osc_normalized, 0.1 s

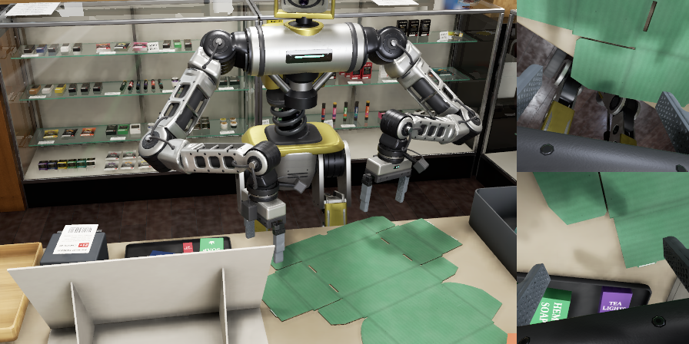R 438 -166 73, 6 1 -100, 93 37 6, 110. L 292 162 69, 3 -7 -100, 38 -92 8, 110. Base. Camera 1477 -344 818, -87 14 -47, 15 99 0

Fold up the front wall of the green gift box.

[-0.023, -0.005, -0.017, -0.010, 0.033, 0.007, -1.00, 0.000, 0.000, 0.000, 0.000, 0.000, 0.000, -1.00, 0.000, 0.000, 0.000]
